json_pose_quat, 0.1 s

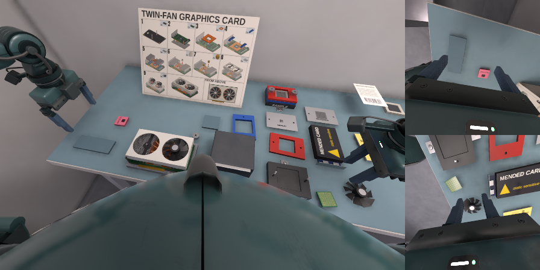R 271 -373 96, 0 1 -100, 98 -20 0, 42. L 456 382 95, 0 0 -100, 98 -20 0, 108. Base. Head 0 54. Camera 102 0 476, 58 0 -81, 0 -100 0
{"right": {"position": [0.271, -0.373, 0.096], "rotation": [0.002, -0.775, -0.631, -0.002], "gripper": 0.042}, "left": {"position": [0.456, 0.382, 0.095], "rotation": [0.000, 0.775, 0.632, 0.002], "gripper": 0.108}, "base": [0.000, 0.000, 0.000], "head": [0.001, 0.949]}

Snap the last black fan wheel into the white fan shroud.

{"right": {"position": [0.248, -0.421, 0.081], "rotation": [0.001, -0.776, -0.631, 0.000]}, "left": {"position": [0.457, 0.382, 0.095]}}
